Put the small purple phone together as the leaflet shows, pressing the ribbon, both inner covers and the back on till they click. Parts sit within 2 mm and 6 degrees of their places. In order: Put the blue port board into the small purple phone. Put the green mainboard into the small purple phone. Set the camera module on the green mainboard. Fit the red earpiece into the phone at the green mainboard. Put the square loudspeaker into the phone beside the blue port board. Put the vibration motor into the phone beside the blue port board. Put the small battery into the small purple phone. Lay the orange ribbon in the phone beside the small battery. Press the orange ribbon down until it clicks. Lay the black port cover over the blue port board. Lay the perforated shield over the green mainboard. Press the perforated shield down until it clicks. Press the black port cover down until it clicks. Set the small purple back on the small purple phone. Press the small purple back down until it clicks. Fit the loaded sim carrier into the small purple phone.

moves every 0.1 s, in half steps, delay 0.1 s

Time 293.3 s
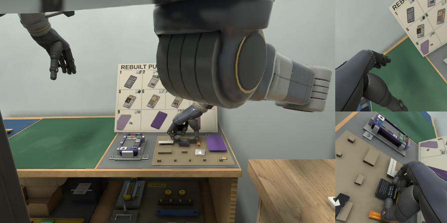C518 R511591435501600499402501519019t517522607i517570608m506544572r490540563l479539557e567529364 L417525426500600500494500400096t515512623i521394624m504394625r487393622l472396602e347500370

Rt500507498m500500497l500500498
Ri501492497m500500497r500500497l500500498
hold
R499496498m500500497r500501497l500501498
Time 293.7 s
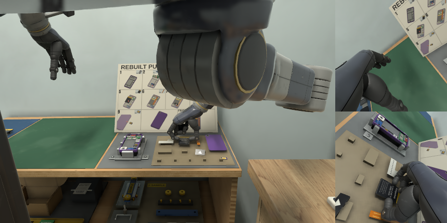C518 R511591435501600499402501519019t517523607i517570608m506544568r490540560l479539555e568529364 L417525426500600500494500400096t515512623i521394624m504394625r487393622l472396602e347500370

R499492498
R501486497m500500497l500501498
R501482497m500500497r499501499e504484499
R499478498
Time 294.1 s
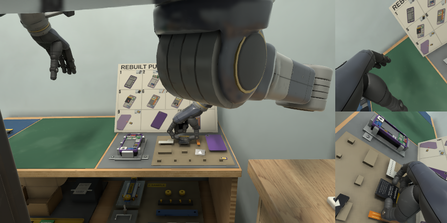C518 R511590435501600499402501519019t517522607i517570608m506544565r490541557l479540552e568528363 L417525426500600500494500400096t515512623i521394624m504394625r487393622l472396602e347500370

R499478498
R499482498m500501499r500501499l500501499
R502488499
hold
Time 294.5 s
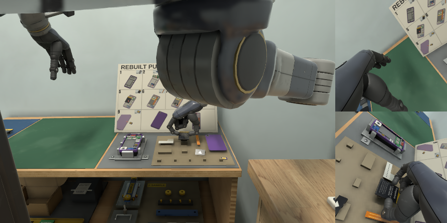C518 R511586435501600499402501519019t517522607i517570608m506544563r490542557l478541551e569525364 L417525426500600500494500400096t515512623i521394624m504394625r487393622l472396602e347500370

hold
hold
R487490494502498499500
R470480491
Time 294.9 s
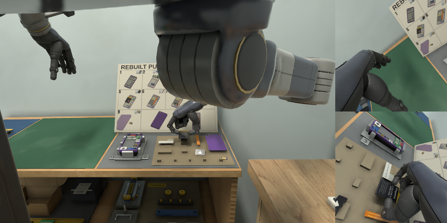C518 R511585435501600500402501519020t517522607i517570608m506545562r490542556l478542551e569525364 L417525426500600500494500400096t515512623i521394624m504394625r487393622l472396602e347500370

R448478487502498499500
R431480483503498501500e487486520
R418488482503496501500e482488524
R412496479e476496528
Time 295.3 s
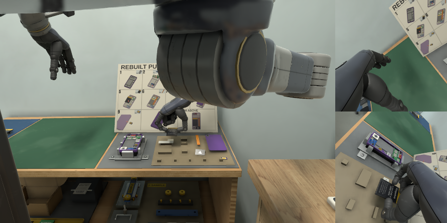C518 R499581432501600501401501517020t517522607i517570608m506545562r490542556l478542551e567523366 L417525426500600500494500400096t515512623i521394624m504394625r487393622l472396602e347500370

R411498478502498499500e471498532
R412498479502496499500e466494535
R412502479e461492538
R415506480503498501500e462498533
